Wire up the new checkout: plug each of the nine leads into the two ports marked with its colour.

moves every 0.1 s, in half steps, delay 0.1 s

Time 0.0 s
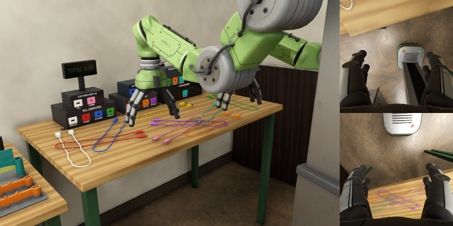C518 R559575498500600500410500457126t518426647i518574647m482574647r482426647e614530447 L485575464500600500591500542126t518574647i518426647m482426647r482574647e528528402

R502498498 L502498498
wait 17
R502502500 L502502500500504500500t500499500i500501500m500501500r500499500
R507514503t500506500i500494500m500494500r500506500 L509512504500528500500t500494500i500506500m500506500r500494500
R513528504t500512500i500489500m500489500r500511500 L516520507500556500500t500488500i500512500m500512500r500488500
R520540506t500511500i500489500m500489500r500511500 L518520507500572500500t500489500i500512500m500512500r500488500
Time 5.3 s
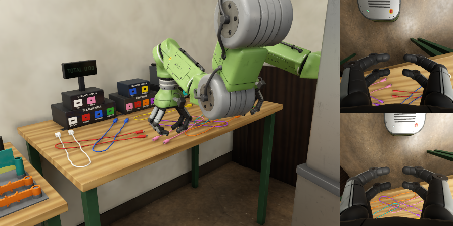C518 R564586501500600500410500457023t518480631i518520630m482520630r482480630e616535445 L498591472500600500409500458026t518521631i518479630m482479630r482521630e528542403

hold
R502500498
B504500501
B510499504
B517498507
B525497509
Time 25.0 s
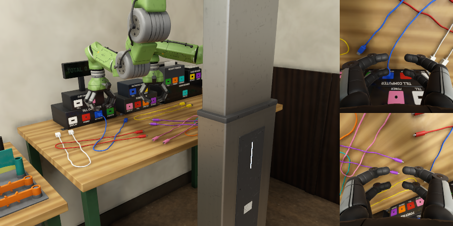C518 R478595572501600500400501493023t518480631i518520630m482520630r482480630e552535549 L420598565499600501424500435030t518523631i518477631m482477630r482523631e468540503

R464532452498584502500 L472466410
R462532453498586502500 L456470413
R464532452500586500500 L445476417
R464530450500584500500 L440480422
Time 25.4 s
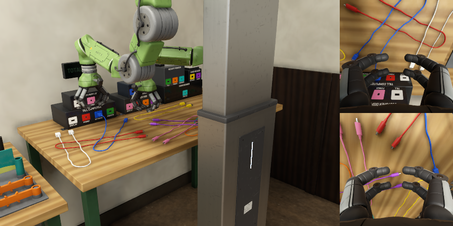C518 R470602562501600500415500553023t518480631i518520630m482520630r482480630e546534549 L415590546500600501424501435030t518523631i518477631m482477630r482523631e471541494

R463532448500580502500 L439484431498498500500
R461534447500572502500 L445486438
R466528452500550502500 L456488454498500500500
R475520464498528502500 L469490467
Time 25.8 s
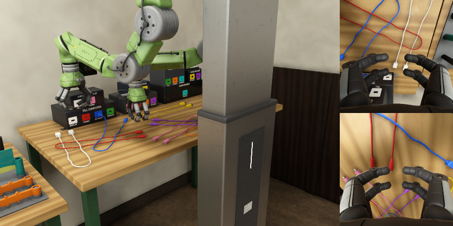C518 R462609551501600500459500591023t518480631i518520630m482520630r482480630e537533548 L402586531500600501425501434030t518523631i518477631m482477630r482523631e467540492

R488512480498512502500 L484494483
hold
hold
hold
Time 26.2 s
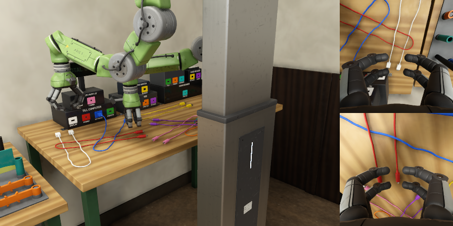C518 R458612546501600500471500596023t518480631i518520630m482520630r482480630e533532547 L397585526500600500425501434030t518523631i518477631m482477630r482523631e465539492

R502498500
hold
R502508502500498500500
R503526505500492502500
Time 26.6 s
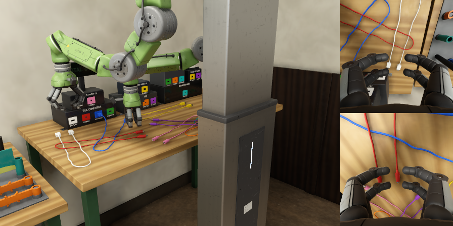C518 R458612546500600500471500596023t518480631i518520630m482520630r482480630e533532547 L398585526500600500425500434030t518523631i518477631m482477630r482523631e465539492

R505540505500490502500t500502500i500499500m500499500r500501500
R504540501t500507497i500492497m500492497r500508497
R502534502t500502499i500498500m500498500r500502500
R502522500t500504498i500494498m500494498r500506498
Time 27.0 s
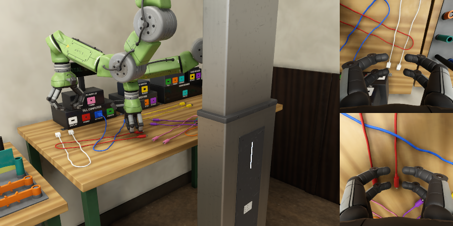C518 R458619547500600500466500594019t518483630i518518630m482518630r482482630e532534547 L398585526500600500425500434030t518523631i518477631m482477630r482523631e465539492

R502512500t500498502i500502502m500502502r500498502
R502504500t500499501
R504502499
Rt500498501
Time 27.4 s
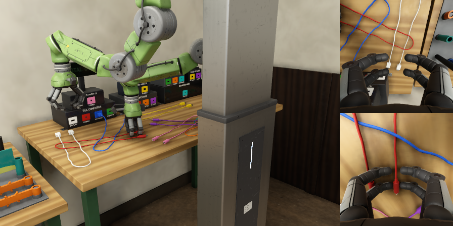C518 R458622547500600500466500594015t518484630i518516630m482516630r482484630e531535547 L398585526500600500425500434030t518523631i518477631m482477630r482523631e465539492

Rt500502501i500498501m500498501r500502501
Rt500505500i500495500m500496500r500504500
Rt500505500m500495500
Rt500504500i500495500m500495500r500505500
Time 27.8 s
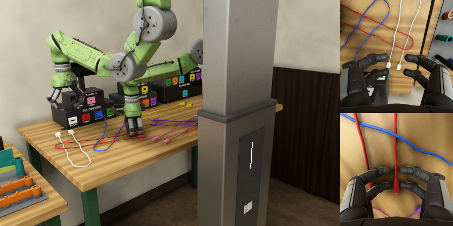C518 R458622547499600500466500594013t518486631i518515631m482515631r482485630e531535547 L398585526500600500425500434030t518523631i518477631m482477630r482523631e465539492

Rt500503500i500495500m500500501r500500501
Rt500503500i500495500m500501500
Rt500503500i500495500r500499500
Rt500504500i500495500
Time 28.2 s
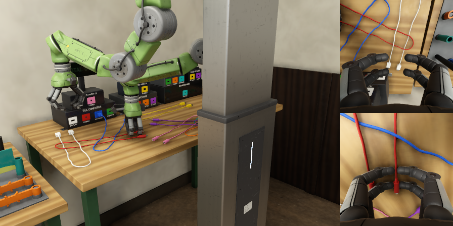C518 R458622547500600500466500594003t518490630i518509631m482513631r482487631e531535547 L398585526500600500425500434030t518523631i518477631m482477630r482523631e465539492

Ri500495500
Rt500504500i500494500
Rt500505497i500491495m500492496r500508496
Rt500516487i500476480m500476483r500525483
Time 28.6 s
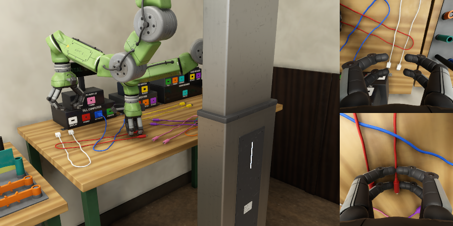C518 R458622547499600500466500594000t518492631i518507632m482514631r482486631e531535547 L398585526500600500425500434030t518523631i518477631m482477630r482523631e465539492

Rt500525477i500465463m500465468r500535468
Rt500526475i500464459m500464465r500536464
Ri500464461m500465466r500536465
R502494500t500523479i500466464r500535467
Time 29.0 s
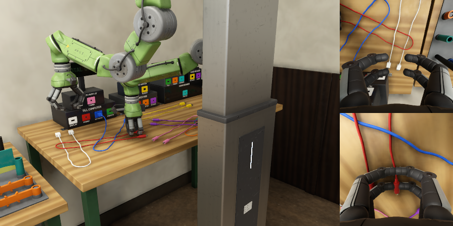C518 R458623547500600500466500594000t518496628i518504628m482511628r482490628e531535547 L398585526500600500425500434030t518523631i518477631m482477630r482523631e465539492

R502488500m500464467
R502478500
R502472502t501524478i500465463
R502468500e506498501
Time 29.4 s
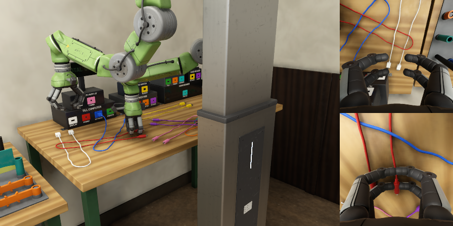C518 R458621547500600500466500594000t518496628i518504629m482511628r482490628e532535547 L398585526500600500425500434030t518523631i518477631m482477630r482523631e465539492

R504470499e506500501
R502478500t499525477i500465462e502498500
Re498498500
hold
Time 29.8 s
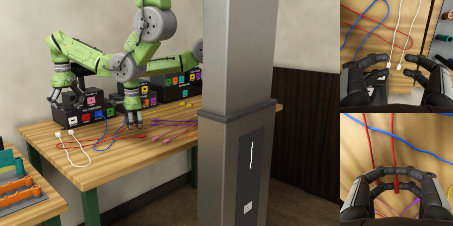C518 R458615547500600500466500594000t519494629i518504629m482511628r482490628e534534547 L398585526500600500425500434030t518523631i518477631m482477630r482523631e465539492

Ri500465461
hold
R503494505500498500500
R509484523500492500500
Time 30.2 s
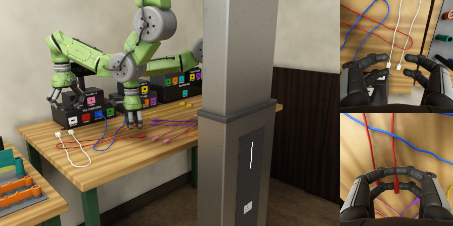C518 R458615547500600500466500594000t518495629i518505630m482511628r482490628e533534547 L398585526500600500425500434030t518523631i518477631m482477630r482523631e465539492

R514476542500482500500
R520474561500460500500
R527476574500440500500
R528482578498428500500
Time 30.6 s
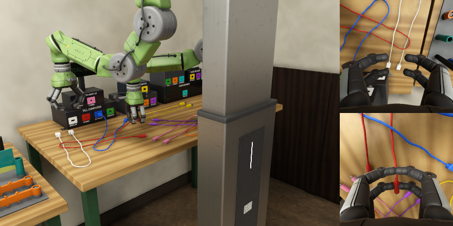C518 R460611555500600500452500588000t518495629i518505630m482511628r482490628e536534549 L398585526500600500425500434030t518523631i518477631m482477630r482523631e465539492

R526490578500424498500
R525496577500422498500
R523500577500422500500
R523502577500424500500
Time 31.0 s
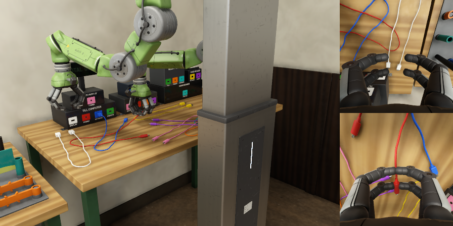C518 R466608572501600498413501550000t518495630i518505630m482511628r482490628e539535552 L398585526500600500425500434030t518523631i518477631m482477630r482523631e465539492

R523502577500422500500
R521502577500422500500
R515506577500422500500
R507510578500422500500
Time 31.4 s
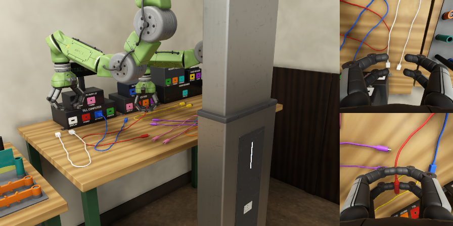C518 R470609589501600498400501495000t518495629i518505630m482511628r482490628e538536557 L398585526500600500425500434030t518523631i518477631m482477630r482523631e465539492

R499512578500426502500
R491514575500438502500
R485516566500452500500
R485514550500472500500
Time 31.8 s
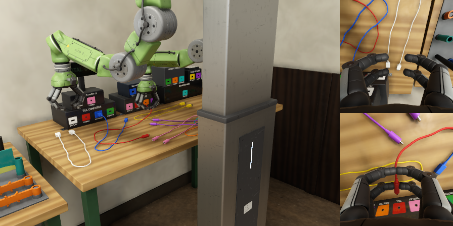C518 R469612605502600497416500446000t518495629i518505630m482511628r482490628e532535565 L398585526500600500425500434030t518523631i518477631m482477630r482523631e465539492

R488510533
R495504515502498502500
hold
hold
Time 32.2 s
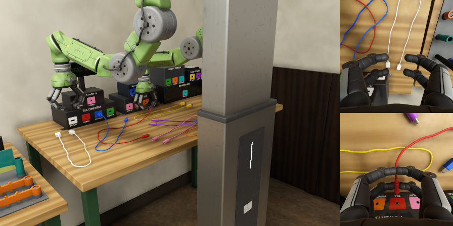C518 R466615613502600497424500435000t518495629i518505630m482511628r482490628e526533571 L398585527500600500425500434030t518523631i518477631m482477630r482523631e465539492

hold
hold
R494500509
R487500519
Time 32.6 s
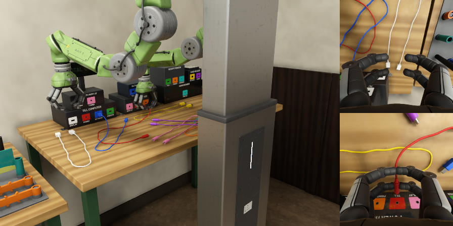C518 R467615613502600498424500435000t518495629i518505630m482511628r482490628e526534570 L398585526500600500425500434030t518523631i518477631m482477630r482523631e465539492

R486498521
R487498517
R492498510
R493496507
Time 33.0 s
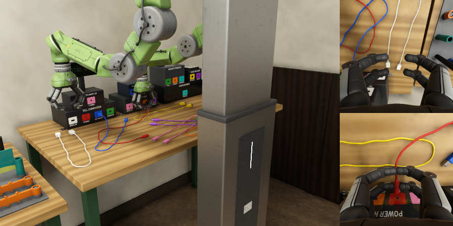C518 R463615617502600498424500435000t518495630i518505630m482511628r482490628e522531574 L398585527500600500425500434030t518523631i518477631m482477630r482523631e465539492

R497498505
R497496505
R497496505
R495494507
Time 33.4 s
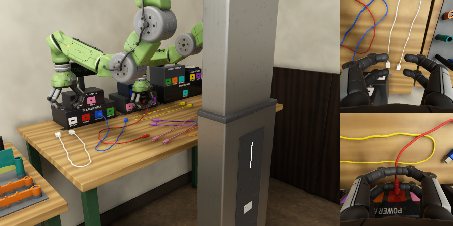C518 R462615618502600498424500435000t518495630i518505630m482511628r482490628e520530575 L398585526500600500425500434030t518523631i518477631m482477630r482523631e465539492

R494494509
R492496510
R492496512r500536466
R489494515
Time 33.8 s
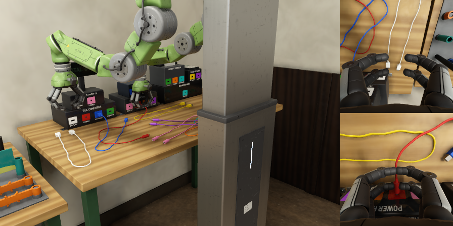C518 R461614619502600498424500435000t518495630i518505630m482511628r482489628e519529577 L398585526500600500425500434030t518523631i518477631m482477630r482523631e465539492

R487492517
R485492519
R487492517m500464466
R485490517
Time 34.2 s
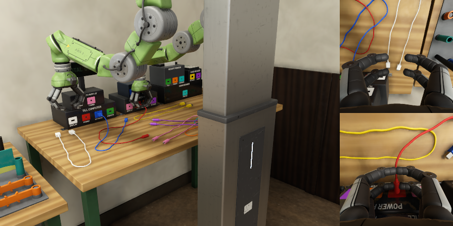C518 R460614621502600498424500435000t518495630i518505630m482511628r482490628e517528578 L398585526500600500425500434030t518523631i518477631m482477630r482523631e465539492

hold
R487492517t500525476
R492494510
R498496502
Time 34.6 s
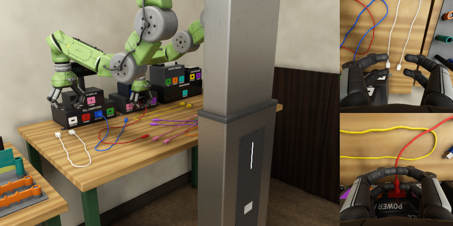C518 R460614621502600498424500435000t518495630i518505630m482511628r482490628e517528578 L398585526500600500425500434030t518523631i518477631m482477630r482523631e465539492

hold
R498496502
hold
hold
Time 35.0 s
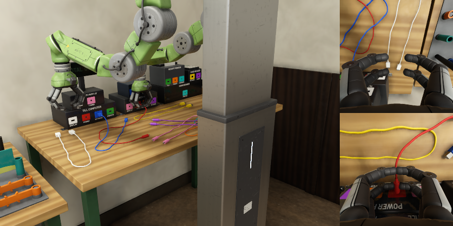C518 R460614620502600498424500435000t518495630i518505630m482511628r482490628e518529577 L398585527500600500425500434030t518523631i518477631m482477630r482523631e465539492

Rt500522479i500467465m500467470r500533470 L497512515
R498498502t500509490i500482484m500480486r500520486 L492526530
Rt500492499i500505498m500501499r500499499 L489544545
Rt500486501i500515501m500509502r500491502 L486560554
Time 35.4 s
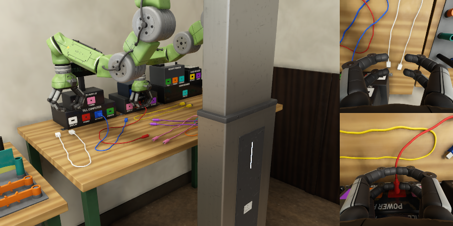C518 R460614620502600498424500435000t518494630i518505630m482511629r482489629e518528577 L397588529500600500425500434030t518523631i518477631m482477630r482523631e463540493

Rt500486502i500517501m500511502r500490502 L485568556
R500496502t500490502m500511502r500490502 L485570556
R505474495t500497501i500505501m500504501r500496501 L486564554
R510446490t500501500 L489554547
